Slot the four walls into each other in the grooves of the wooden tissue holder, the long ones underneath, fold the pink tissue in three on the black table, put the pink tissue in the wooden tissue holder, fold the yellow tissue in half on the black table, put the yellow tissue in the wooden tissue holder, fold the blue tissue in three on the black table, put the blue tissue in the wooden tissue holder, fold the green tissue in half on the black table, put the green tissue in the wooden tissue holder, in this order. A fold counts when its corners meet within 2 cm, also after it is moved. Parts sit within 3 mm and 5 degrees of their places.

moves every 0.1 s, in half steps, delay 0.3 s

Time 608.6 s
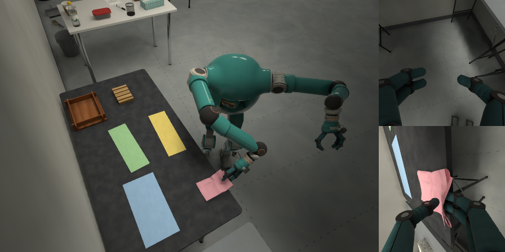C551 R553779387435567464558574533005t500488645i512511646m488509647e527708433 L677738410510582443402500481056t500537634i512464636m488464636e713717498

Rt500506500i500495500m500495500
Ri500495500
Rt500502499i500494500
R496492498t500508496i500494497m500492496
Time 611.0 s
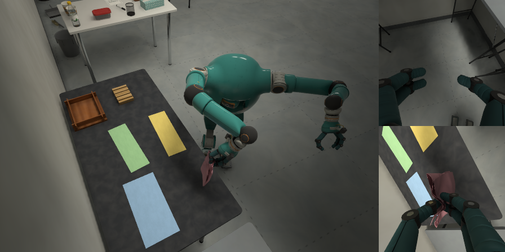C551 R531735386450587499587550501000t500492647i512504647m488504648e508682440 L677738410510582443402500481056t500537634i512464636m488464636e713717498

hold
hold
B501500499
B502497492
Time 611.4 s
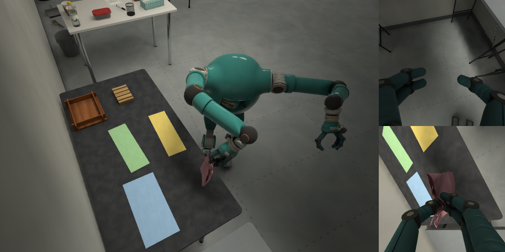C551 R531735386450587499587550501000t500492647i512504647m488504648e508682440 L677738410511582443402500481056t500537634i512464636m488464636e713717498

B505493479
B507488465
B510483453
B512479443
B514476434
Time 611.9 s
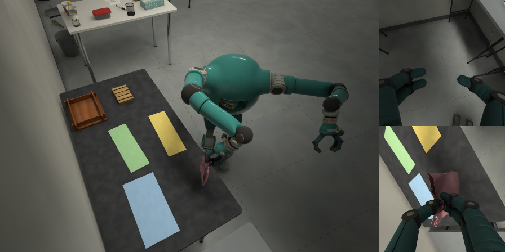C551 R520735387450586502586550496000t500492647i512504647m488504648e500682442 L668738402507582443401500487056t500537634i512464636m488464636e708717489

B515474428
R500500500 B516472425
B516472424
B515472425
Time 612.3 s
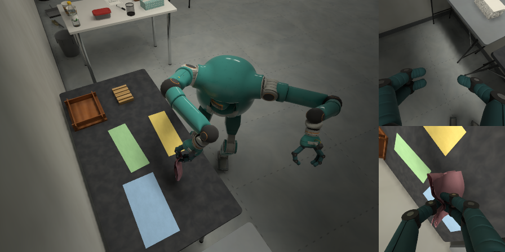C551 R483735394451587511584550480000t500493647i512504647m488504648e473682453 L630738382496582443400500506056t500537634i512464636m488464636e686717459

B514474429
B513476435
B512480443
B510484454
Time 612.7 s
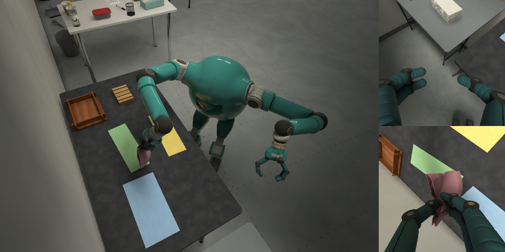C551 R441735412455587522578550462000t500493647i512504647m488504648e445682471 L582738367484582445404500528056t500537634i512464636m488464636e654717430

B507488466
B504493479
hold
hold
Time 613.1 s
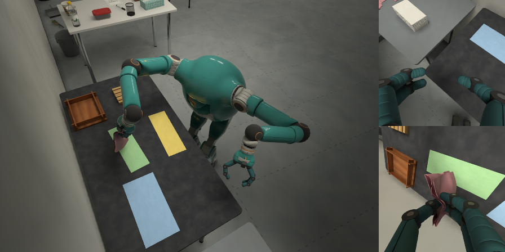C551 R417735428459587528572550451000t500493646i512504647m488504648e430682486 L550738364476582448409500541056t500537634i512464636m488464636e631717416

hold
hold
hold
hold
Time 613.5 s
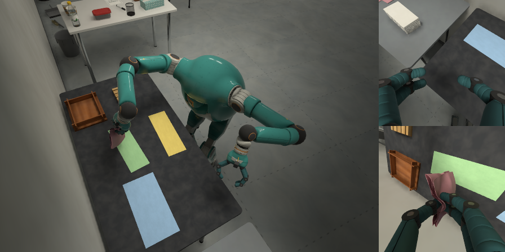C551 R416735430459587529571550450000t500493646i512504647m488504648e428682488 L548738364475582448409500542056t500537634i512464636m488464636e629717415

R486500516500502500500e492490514
R466500535502506501500e482482529
R441502561502510501500e464482550
R422504579504512502500
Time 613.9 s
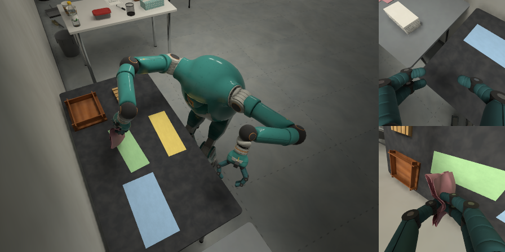C551 R415735431459586529571550450000t500493646i512504647m488504648e428681489 L548738364475582448409500543056t500537634i512464636m488464636e629717415

R412502592503514503500
R408502596503514503500
R405504597503516503500
R405504597505516502500
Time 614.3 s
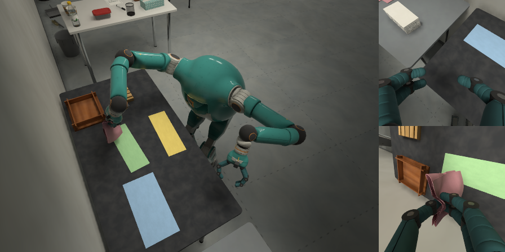C551 R399735447460585534565552445000t500493646i512504647m488504648e418679502 L548738364475582448410500543056t500537634i512464636m488464636e629718415

R405502597505516502500e467506573
R405504597505516504500e472508571
R408502596505514504500e476510566
R407504598505514504500e481512562
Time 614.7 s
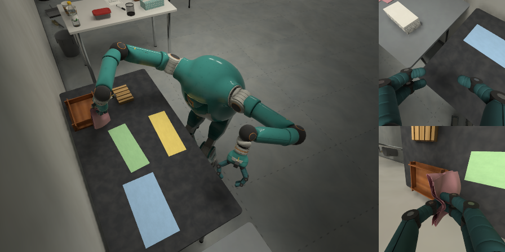C551 R379735468463583541557555440000t500493646i512504647m488504648e409680519 L548737364475582448410500543056t500537634i512464636m488464636e629717415

R405502597503516503500e481518555
R406502595503516503500e482526549
R408502595505514504500e486522540
R416502587505512504500
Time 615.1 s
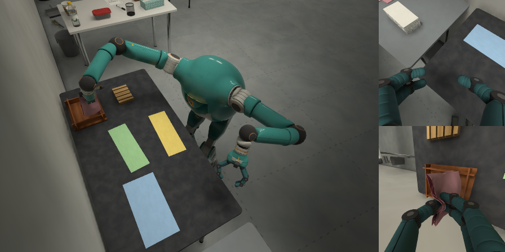C551 R359736489466581547549558435000t500493646i512504647m488504648e404683532 L548738364475582448410500543056t500537634i512464636m488464636e629717415

R434502567503510503500
R455502545503508503500
R478500523
hold
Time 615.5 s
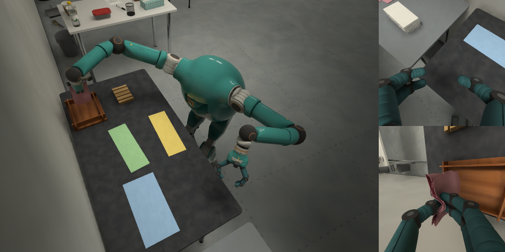C551 R342736507469580552541561432000t500493646i512504647m488504648e402687539 L548737364475582448410500543056t500537634i512464636m488464636e629717415

hold
R499500497
hold
hold
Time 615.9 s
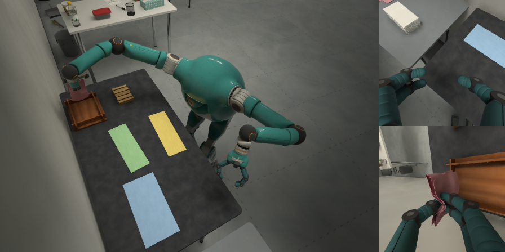C551 R339736510469579553540562432000t500493646i512504647m488504648e402688539 L548738364475582448409500543056t500537634i512464636m488464636e629717415

hold
hold
hold
hold
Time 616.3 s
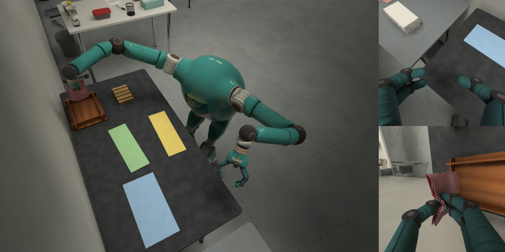C551 R339736510469579553540562432000t500493646i512504647m488504648e402688539 L548738364475582448409500543056t500537634i512464636m488464636e629717415

hold
R500504500
R500520500502500501500
R500538500505500502500
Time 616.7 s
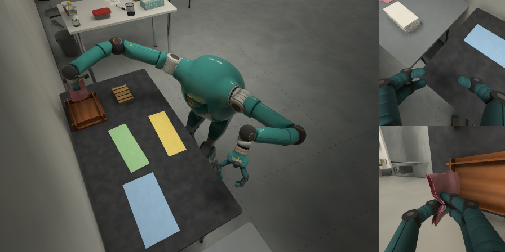C551 R339736510469579553540562432000t500493646i512504647m488504648e402688539 L548738364475582448409500543056t500537634i512464636m488464636e629717415

R501556498507500503500
R502564495506500505500
R509560480508502506500
R518552466509502504500
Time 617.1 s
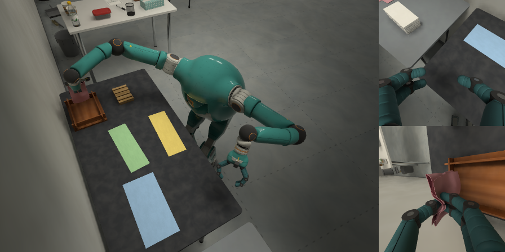C551 R339744510468576556539564434000t500493646i512504647m488504648e401691538 L548737364475582448409500543056t500537634i512464636m488464636e629717415

R524546456505500502500
R525542454
R525542454496500498500e504508462
R524542458491500496500
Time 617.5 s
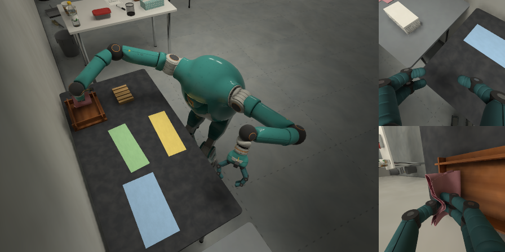C551 R342755504465572560536569438000t500493646i512504647m488504648e400695531 L548738364475582448409500542056t500537634i512464636m488464636e629717415

R520538465490500493500
R517534473488500492500
R513530477487500494500
R509526484489500495500
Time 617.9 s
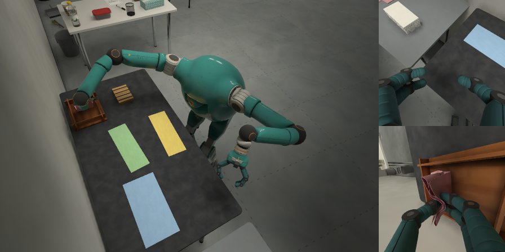C551 R347764495467575557538566435000t500493646i512504647m488504648e400697525 L548738364475582448409500543056t500537634i512464636m488464636e629717415

R504516491494500495500
hold
hold
hold
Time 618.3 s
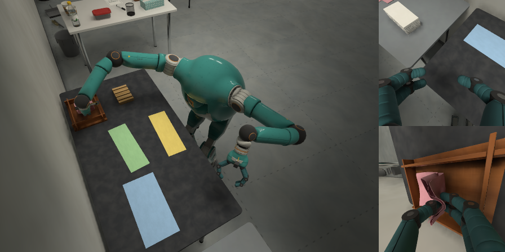C551 R349770491471581551540559430000t500493646i512504647m488504648e400699525 L548738364475582448409500543056t500537634i512464636m488464636e629717415

R500498500496500498500
R500498500491500496500t500509495i500495497m500493496
R500496500485500493500t500496498i500507499m500506498
R500496500483500490500t500487499i500515500m500515499
R499496502481500489500t500485500i500516500m500517499
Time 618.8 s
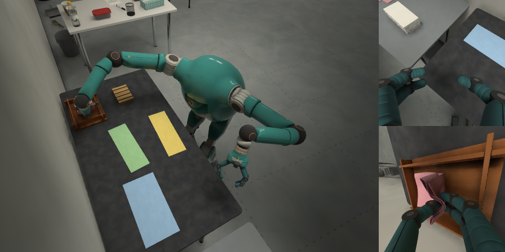C551 R349770491472582550541557429000t500493646i512504647m488504648e400699526 L548738364475582448409500543056t500537634i512464636m488464636e629717415

R500496500481500489500i500511500m500513500
R500496500484498491500t500496500m500506500
R500496500487500494500t500497500i500504500m500504500
R501486498487500494500t500490500i500511500m500511500
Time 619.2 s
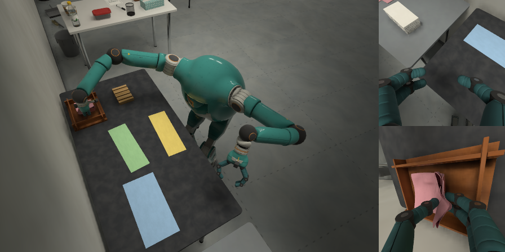C551 R350769491478590539545545422019t500481645i512518646m488517646e399698532 L548738364475582448410500543056t500537634i512464636m488464636e629717415

R502472496484500491500t500481500i500519500m500519500
R502460495482496487500t500482500i500518500m500518500
R502456495480492486500
R503470497485476489500
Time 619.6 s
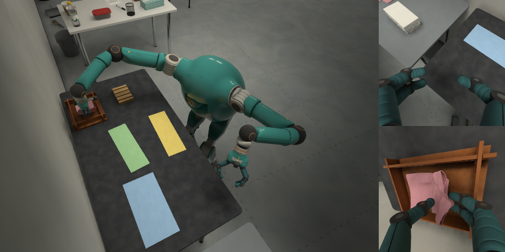C551 R350767490483594529547534418036t500473646i512526646m488526646e399697537 L548738364475582448409500543056t500537634i512464636m488464636e629717415

R502488501493456490500
R500496500497440492500
R499498502497430492500
R499496502497426492500
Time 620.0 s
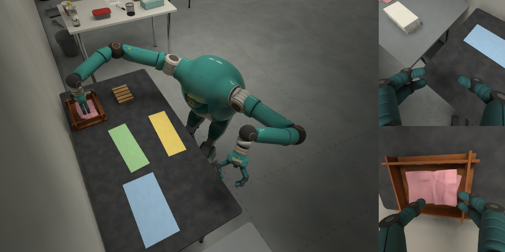C551 R351760489489598516560519422065t500458646i512540646m488540646e399696542 L548737364475582448410500543056t500537634i512464636m488464636e629717415

R498496504498424490500e502496514
R499496502498424490500
R497496503498424490500
R497498503497426492500
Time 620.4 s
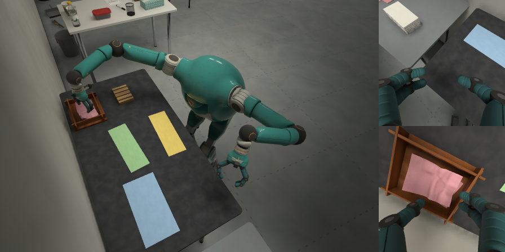C551 R351759489490599509592512462066t500458646i512541646m488541646e399696546 L548737364475582448410500543056t500537634i512464636m488464636e629717415

R498498504497428492500
R500496500497438492500
R500498500499450493500
R500498500498462495500
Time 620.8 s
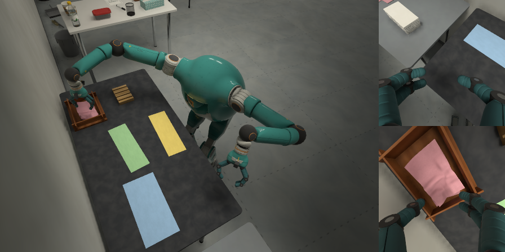C551 R350759490496600503599504515066t500458646i512541646m488541646e399697548 L548738364475582448409500543056t500537634i512464636m488464636e629717415

R497500501499476497500
R497500501500488500500
R500500500500496500500
hold
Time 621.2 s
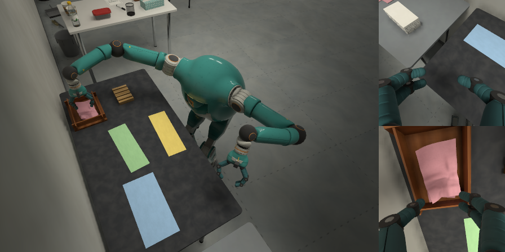C551 R350758490501600500588499547066t500458646i512541646m488541646e399698547 L548738364475582448409500543056t500537634i512464636m488464636e629717415

hold
R500520500
R501540498
R500556500
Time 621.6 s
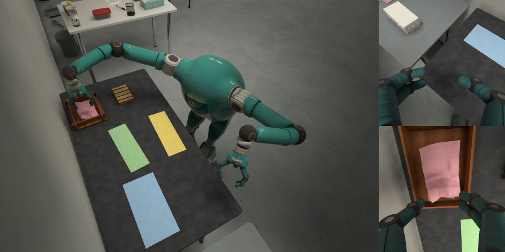C551 R350758490501600500586499550066t500458646i512541646m488541646e399698547 L548738364475582448409500543056t500537634i512464636m488464636e629717415

R498560499
R498554499
R501542498e498506495
R501532498
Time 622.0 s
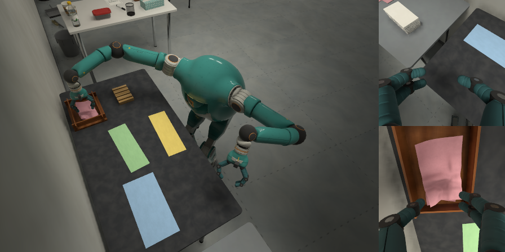C551 R350767490501600501587499550066t500458646i512541646m488541646e398701547 L548738364475582448409500543056t500537634i512464636m488464636e629717415

R500526500
R500518500
R500504500
R500480500
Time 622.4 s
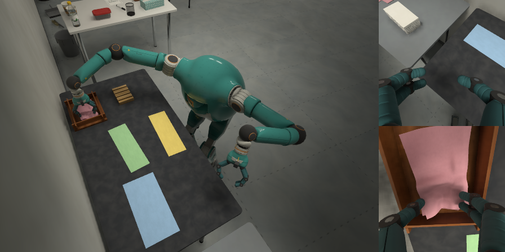C551 R350776490501600500586499550066t500458646i512541646m488541646e397703546 L548738364475582448409500543056t500537634i512464636m488464636e629717415

R498458504
R488446521
R476446544
R460466572
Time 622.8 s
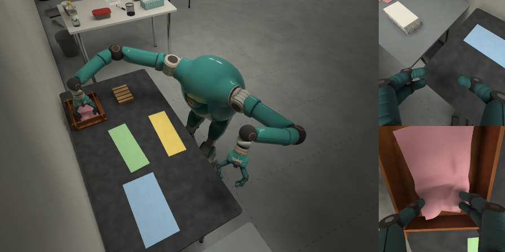C551 R350775490501600500586499550066t500458646i512541646m488541646e398702546 L548738364475582448409500543056t500537634i512464636m488464636e629717415

R450490585
R454510578
R466520559
R481532533
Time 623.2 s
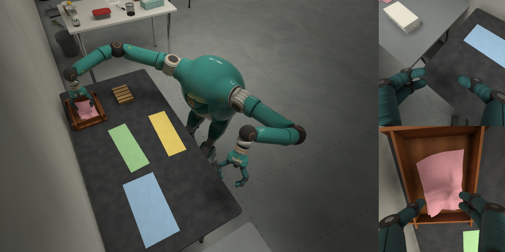C551 R344766501501600500587499550066t500458646i512541646m488541646e398701552 L548738364475582448410500543056t500537634i512464636m488464636e629717415

R492542514
R497544503
R498540499
R501524498
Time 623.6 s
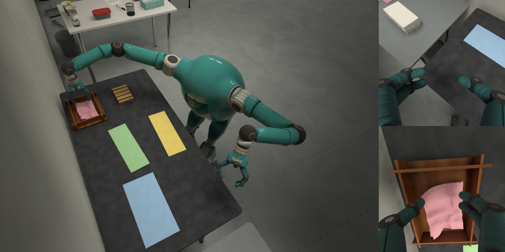C551 R338771512502600500586498550066t500458646i512541646m488541646e398704554 L548737364475582448409500543056t500537634i512464636m488464636e629717415

R500506500
R500482500
R502462496
R503444497e505478502
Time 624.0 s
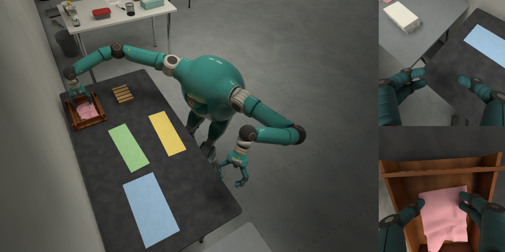C551 R338778512502600500586498550066t500458646i512541646m488541646e398705554 L548738364475582448409500543056t500537634i512464636m488464636e629717415

R506432496499502502500e507474508
R516432494497506507500e511474529
R527440493496510514500
R537454491494514519500
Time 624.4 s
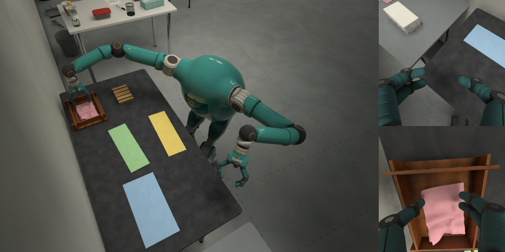C551 R338769511501600500587499550066t500458646i512541646m488541646e399701555 L548738364475582448409500543056t500537634i512464636m488464636e629717415

R543468489491518524500
R543474487488520525500
R545476488488520525500
R545476488488518525500
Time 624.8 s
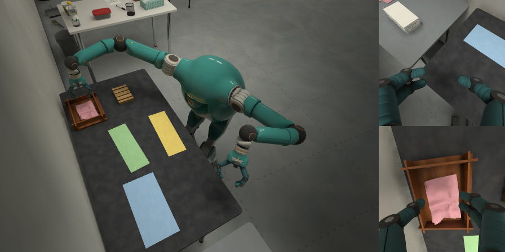C551 R344757509489599497590512542066t500458646i512541646m488541646e403698568 L548737364475582448409500543056t500537634i512464636m488464636e629717415

R543478489491518524500
R535482490494516519500
R527488493494512513500
R512492497495506506500
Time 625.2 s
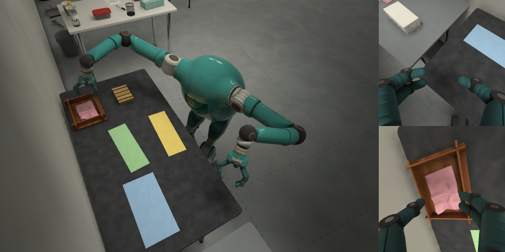C551 R352751506468594491590533528066t500458646i512541646m488541646e407699578 L548738364475582448409500543056t500537634i512464636m488464636e629717415

hold
R500500500500500500500
hold
hold
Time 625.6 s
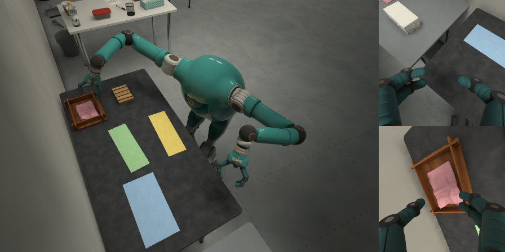C551 R357749505459591490588542520066t500458646i512541646m488541646e408700581 L548738364475582448409500543056t500537634i512464636m488464636e629717415

R518502495503492499500t500498500i500502500m500502500
R539504487505482498500
R567506478508470497500
R591508469511460496500
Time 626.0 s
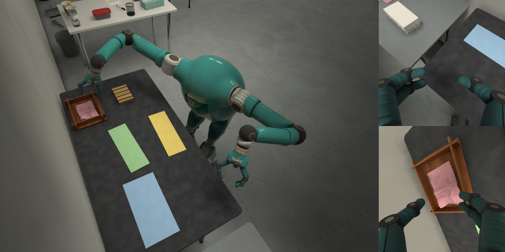C551 R357749505459591490588542521066t500458646i512541646m488541646e408700581 L548738364475582448409500543056t500537634i512464636m488464636e629717415

R610510462513452495500
R620510458514446493500
R623510457515444491500
R623508457515444491500
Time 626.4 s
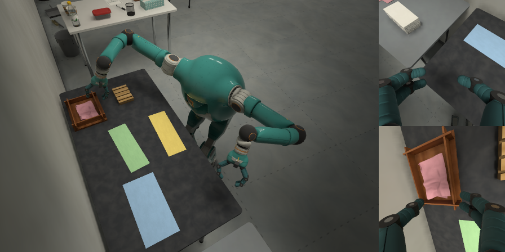C551 R373750500464592487581538544069t500456646i512542646m488542646e408699581 L548738364475582448409500543056t500537634i512464636m488464636e629717415

R623508457514446493500
R623510457514446493500e480478438
R623512457514446493500e481472425
R621512456512446492500e484470414
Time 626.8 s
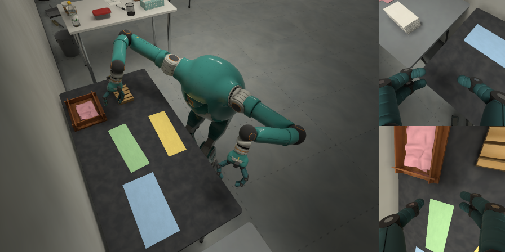C551 R400752491475596485558527577069t500456646i512542646m488542646e405697573 L548737364475582448409500542056t500537634i512464636m488464636e629717415

R616518458512448492500e487476404
R610522462512450492500e495474396
R604528464514454493500
R600530464511456494500
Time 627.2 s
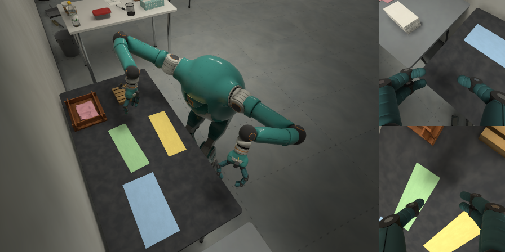C551 R426755482485598487524517596069t500456646i512542646m488542646e402691554 L548737364475582448409500542056t500537634i512464636m488464636e629717415

R598534463511456494500
R597534465510458493500
R595534466510458493500e530502386
R589532468509460495500e538504392
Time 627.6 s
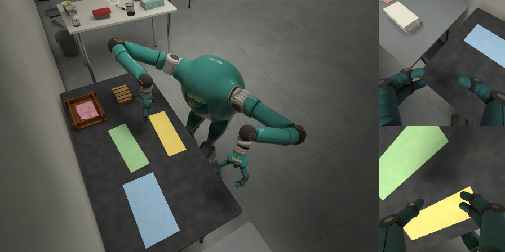C551 R448761474493599492491507599069t500456646i512542646m488542646e403688529 L548738364475582448409500542056t500537634i512464636m488464636e629717415

R571526475508468497500e535506415
R550518483506478496500
R524508491
hold
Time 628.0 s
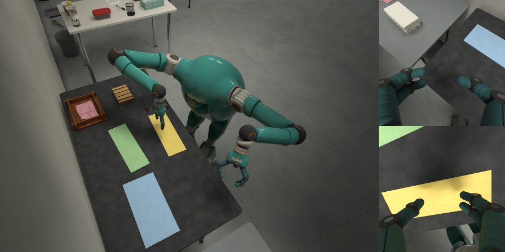C551 R468768468498600499461500592069t500456646i512542646m488542646e410689507 L548738364475582448409500542056t500537634i512464636m488464636e629717415

R500500500
hold
R500500500500498500500
hold
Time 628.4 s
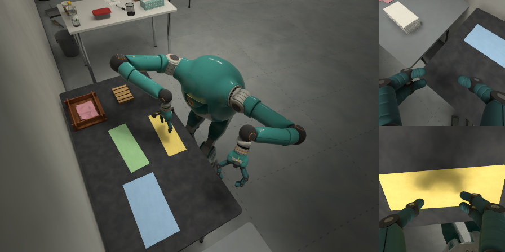C551 R473770466500600501455499590069t500456646i512542646m488542646e411690503 L548737364475582448409500543056t500537634i512464636m488464636e629717415

R498500499500500500500
hold
R500500500
hold
